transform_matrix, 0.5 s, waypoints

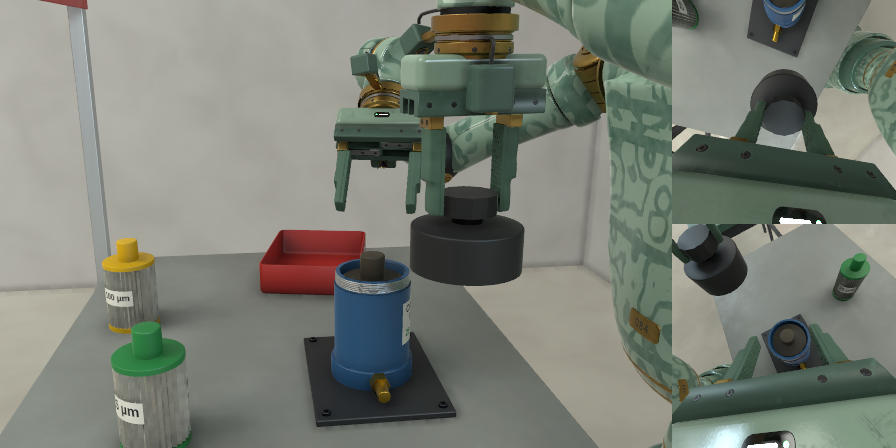R 470 -55 211, 21 70 -68, 96 -29 0, 70. L 422 129 255, 0 2 -100, -99 -11 0, 50. Base. Camera 598 662 386, -11 -96 -27, -99 12 -1
right matrix: 0.197 0.958 0.206 0.470 0.652 -0.285 0.703 -0.055 0.733 -0.004 -0.681 0.211; gripper: 0.070
left matrix: 0.107 -0.994 -0.004 0.422 -0.994 -0.107 0.016 0.129 -0.016 0.003 -1.000 0.255; gripper: 0.050
base: 0.000 0.000 0.000

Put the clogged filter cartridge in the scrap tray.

right matrix: 0.193 0.959 0.207 0.470 0.653 -0.283 0.702 -0.048 0.732 -0.001 -0.681 0.205
left matrix: 0.106 -0.994 -0.006 0.422 -0.994 -0.106 0.018 0.130 -0.019 0.004 -1.000 0.255; gripper: 0.038
